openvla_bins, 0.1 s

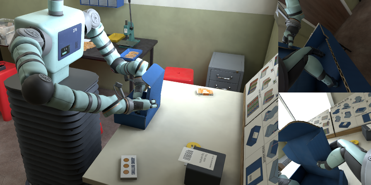R 42 36 1127, 33 -11 94, 94 18 -31, 23, tips 12 20 104, 18 54 104, 4 57 105. L 0 79 1277, 14 90 42, 16 -43 89, 81, tips 13 12 102, 17 -84 105, 4 -90 105. Base. Camera 1462, 2 -88 -47

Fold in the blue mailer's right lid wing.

128 127 129 128 128 128 54 128 128 128 128 128 128 128 128 128 128 128 128 128 128 128 225 128 128 128 128 128 128 128 128 128 128 128 128
